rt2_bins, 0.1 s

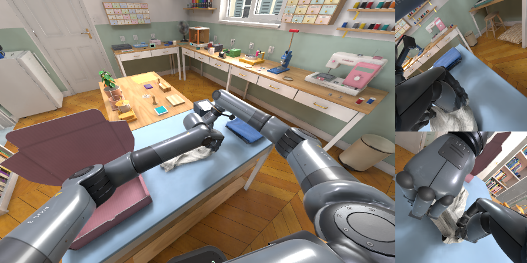R 632 -193 60, 0 1 -100, -7 100 1, 0, tips 15 37 124, 24 52 125, 6 52 125, -13 47 121. L 523 -211 63, -2 -1 -100, -32 95 -1, 0, tips 14 -37 123, 24 -48 124, 6 -52 125, -13 -48 121. Base. Head -14 43. Camera 131 -21 579, 71 -18 -68, -25 -97 0

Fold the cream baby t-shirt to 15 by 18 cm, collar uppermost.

0 128 130 132 128 128 128 254 128 128 128 128 128 128 128 128 128 128 128 128 128 130 132 128 128 128 255 128 128 128 128 128 128 128 128 128 128 128 128 128 128 128 128 128
